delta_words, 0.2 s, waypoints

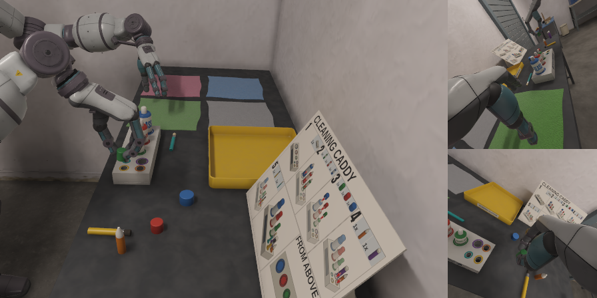R -217 443 676, 1 100 0, 100 -1 2, 11, tips 22 43 153, 30 74 154, 6 75 154. L -236 515 1189, 14 97 -22, -51 26 82, 119, tips 21 14 152, 30 -130 154, 6 -130 154. Base. Camera 611, 3 54 84, 100 -6 0

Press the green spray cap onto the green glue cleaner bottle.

R left 1 up 1 away 44 tipaway 0 close 11t502521493i499486495m501492497 L right 0 tipaway 0 B500500500
